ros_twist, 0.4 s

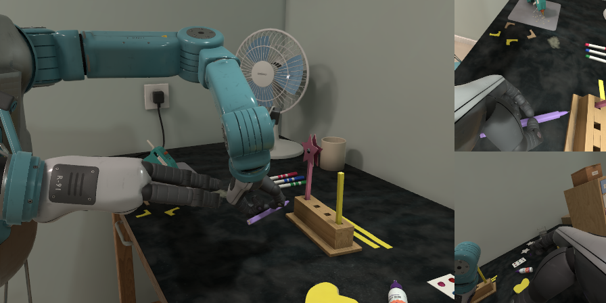R 471 38 228, 17 89 -42, 98 -12 15, 96, tips 15 -12 123, 21 106 124, 4 106 125. L 518 344 73, 52 49 -70, 85 -17 51, 0, tips 18 -35 106, 19 -54 108, 7 -44 67. Camera 685 -344 402, -33 90 -29, 94 35 0

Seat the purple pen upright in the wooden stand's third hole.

right_twist: {linear: {x: 0.000, y: 0.000, z: 0.000}, angular: {x: 0.00, y: 0.00, z: 0.00}}
right_gripper: {position: 0.096}
right_thumb: {thumb_x: 0.000, thumb_y: 0.000, thumb_z: 0.000}
right_index: {index_x: 0.000, index_y: 0.000, index_z: 0.000}
right_middle: {middle_x: 0.000, middle_y: 0.000, middle_z: 0.000}
left_twist: {linear: {x: 0.058, y: 0.040, z: 0.085}, angular: {x: -0.90, y: -0.89, z: 1.15}}
left_gripper: {position: 0.001}
left_thumb: {thumb_x: 0.001, thumb_y: -0.006, thumb_z: -0.003}
left_index: {index_x: 0.001, index_y: 0.004, index_z: -0.004}
left_middle: {middle_x: 0.000, middle_y: 0.000, middle_z: -0.007}
